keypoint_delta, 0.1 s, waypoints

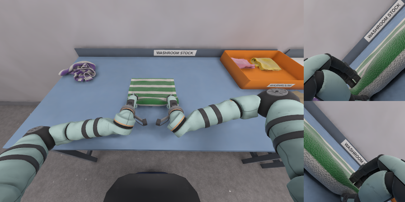R 94 455 335, 1 85 53, 2 -53 85, 14, tips 13 25 104, 18 52 106, 4 52 105. L -89 452 337, 1 85 53, -2 53 -85, 24, tips 13 -20 105, 18 -56 106, 3 -57 106. Base. Head 0 40. Camera 1279, 0 80 60, 100 0 0

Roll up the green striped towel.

R500500501501499503500504495t499503500i500498500m500499500 L500501502500494508499506489t501487497i499508497m500506498 B500500500
